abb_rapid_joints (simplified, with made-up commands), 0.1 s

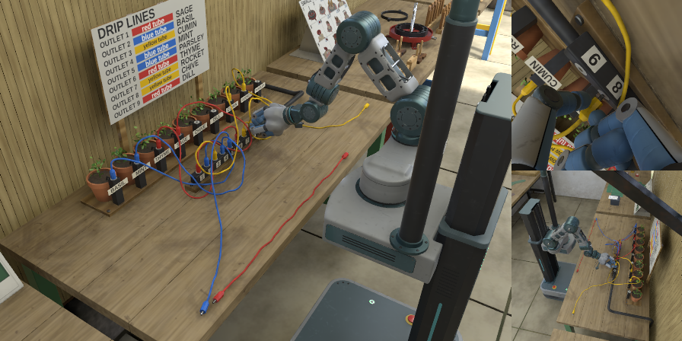R joints 91 -89 39 125 -6 -46 -101, 594 -153 71, 88 5 -47, -9 99 -7, 4, tips 0 -23 159, -17 0 123, 0 0 148, 23 0 94. Torso joints 547. Base. Camera -217 1057 916, 45 -68 -58, -84 -54 -1
MoveAbsJ [90.6,-89.3,39.0,125.0,-5.6,-45.6,-100.9], v10, fine, tool0;
g_MoveTo 3.8;
Set_thumb [0.0,-22.5,158.7];
Set_index [-17.3,0.0,122.5];
Set_middle [0.0,0.3,147.8];
Set_ring [22.7,0.0,93.9];
Set_torso [547.3];
Set_base [0.0,0.0,0.0];

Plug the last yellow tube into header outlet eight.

MoveAbsJ [90.4,-89.3,39.6,124.9,-5.2,-46.0,-100.5], v30, fine, tool0;
g_MoveTo 0.0;
Set_thumb [0.0,-6.8,151.0];
Set_index [-23.5,0.0,112.7];
Set_middle [0.0,-11.5,139.2];
Set_ring [23.6,0.0,98.4];
